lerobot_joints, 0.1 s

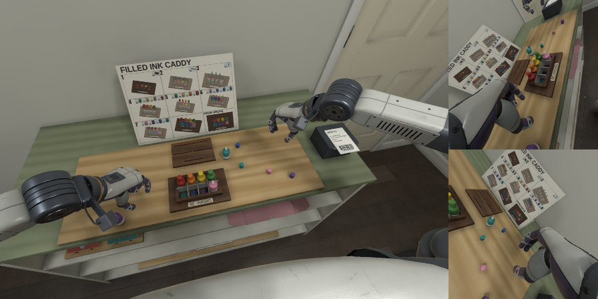R joints 55 74 -67 118 63 -51 24, 503 -286 965, 0 0 -100, 91 42 0, 40, tips 15 19 125, 23 74 125, 6 74 125, -10 40 66, -22 39 59. L joints 53 67 -78 134 46 -51 31, 400 163 922, 0 0 -100, -73 68 -1, 26, tips 15 -19 124, 15 -75 126, 7 -44 74, -10 -40 66, -22 -39 60. Torso joints 745. Base. Camera 123 -16 1448, 59 -13 -80, -22 -98 0
{"right_j1.pos": 55.5, "right_j2.pos": 73.9, "right_j3.pos": -66.6, "right_j4.pos": 118.2, "right_j5.pos": 63.1, "right_j6.pos": -50.6, "right_j7.pos": 23.7, "right_grip.pos": 41, "right_thumb_x.pos": 14.7, "right_thumb_y.pos": 19.4, "right_thumb_z.pos": 124.5, "right_index_x.pos": 23.4, "right_index_y.pos": 74.1, "right_index_z.pos": 125.3, "right_middle_x.pos": 6.5, "right_middle_y.pos": 74.0, "right_middle_z.pos": 125.3, "right_ring_x.pos": -9.7, "right_ring_y.pos": 40.3, "right_ring_z.pos": 66.2, "right_little_x.pos": -21.7, "right_little_y.pos": 39.1, "right_little_z.pos": 59.1, "left_j1.pos": 53.1, "left_j2.pos": 67.1, "left_j3.pos": -77.9, "left_j4.pos": 134.4, "left_j5.pos": 45.9, "left_j6.pos": -50.7, "left_j7.pos": 31.4, "left_grip.pos": 27, "left_thumb_x.pos": 14.9, "left_thumb_y.pos": -18.6, "left_thumb_z.pos": 124.5, "left_index_x.pos": 15.1, "left_index_y.pos": -75.2, "left_index_z.pos": 125.6, "left_middle_x.pos": 6.7, "left_middle_y.pos": -43.9, "left_middle_z.pos": 73.7, "left_ring_x.pos": -10.0, "left_ring_y.pos": -40.0, "left_ring_z.pos": 65.6, "left_little_x.pos": -21.6, "left_little_y.pos": -39.3, "left_little_z.pos": 59.6, "t1.pos": 745.0, "forward.pos": 0.0, "left.pos": 0.0, "turn_left.pos": 0.0}

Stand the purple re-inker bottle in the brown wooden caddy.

{"right_j1.pos": 55.5, "right_j2.pos": 73.8, "right_j3.pos": -66.6, "right_j4.pos": 118.2, "right_j5.pos": 63.1, "right_j6.pos": -50.7, "right_j7.pos": 23.7, "right_grip.pos": 41, "right_thumb_x.pos": 14.8, "right_thumb_y.pos": 19.3, "right_thumb_z.pos": 124.5, "right_index_x.pos": 23.4, "right_index_y.pos": 74.2, "right_index_z.pos": 125.3, "right_middle_x.pos": 6.5, "right_middle_y.pos": 73.9, "right_middle_z.pos": 125.2, "right_ring_x.pos": -9.7, "right_ring_y.pos": 40.3, "right_ring_z.pos": 66.2, "right_little_x.pos": -21.5, "right_little_y.pos": 39.2, "right_little_z.pos": 58.4, "left_j1.pos": 51.2, "left_j2.pos": 77.9, "left_j3.pos": -77.8, "left_j4.pos": 133.9, "left_j5.pos": 50.8, "left_j6.pos": -42.1, "left_j7.pos": 24.8, "left_grip.pos": 27, "left_thumb_x.pos": 15.0, "left_thumb_y.pos": -18.5, "left_thumb_z.pos": 124.5, "left_index_x.pos": 15.1, "left_index_y.pos": -75.2, "left_index_z.pos": 125.6, "left_middle_x.pos": 6.7, "left_middle_y.pos": -43.9, "left_middle_z.pos": 73.8, "left_ring_x.pos": -10.0, "left_ring_y.pos": -40.0, "left_ring_z.pos": 65.8, "left_little_x.pos": -21.2, "left_little_y.pos": -39.3, "left_little_z.pos": 59.1, "t1.pos": 745.0, "forward.pos": 0.0, "left.pos": 0.0, "turn_left.pos": 0.0}
